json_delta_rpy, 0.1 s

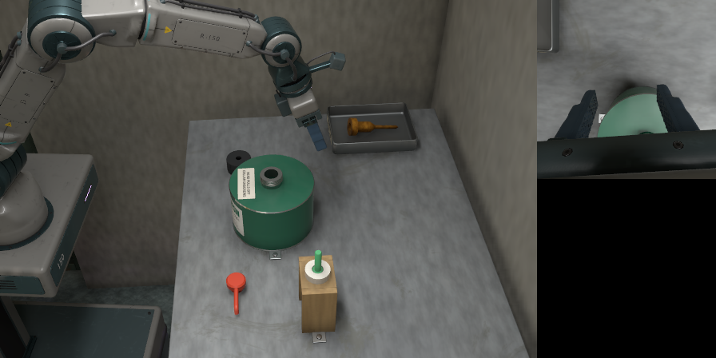R 683 109 207, 31 9 -95, 25 -97 -1, 63. Camera 686 -873 993, -8 73 -68, 100 7 -3

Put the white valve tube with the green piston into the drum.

{"arm": {"position": {"x": 0.5, "y": -23.1, "z": 0.8}, "rotation": {"roll": -0.1, "pitch": 1.5, "yaw": 0.0}}}
